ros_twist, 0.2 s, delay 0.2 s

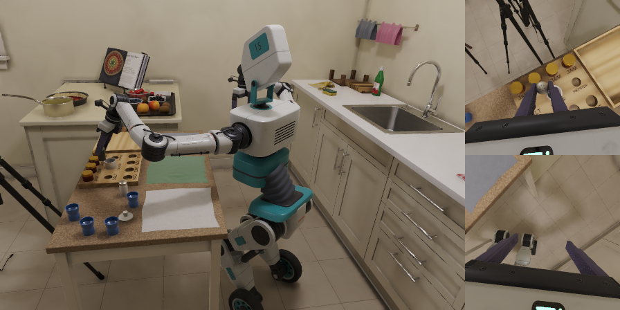R 362 -250 140, 0 0 -100, 0 -100 0, 128. L 537 533 122, 39 22 -89, 49 -87 0, 31. Base. Camera -699 1171 744, 56 -71 -44, -77 -63 4

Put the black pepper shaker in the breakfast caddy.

right_twist: {linear: {x: 0.000, y: 0.000, z: 0.000}, angular: {x: 0.00, y: 0.00, z: 0.00}}
right_gripper: {position: 0.128}
left_twist: {linear: {x: 0.113, y: -0.159, z: -0.006}, angular: {x: 0.02, y: -0.02, z: -0.10}}
left_gripper: {position: 0.028}
cmd_vel: {linear: {x: 0.000, y: 0.000}, angular: {z: 0.00}}
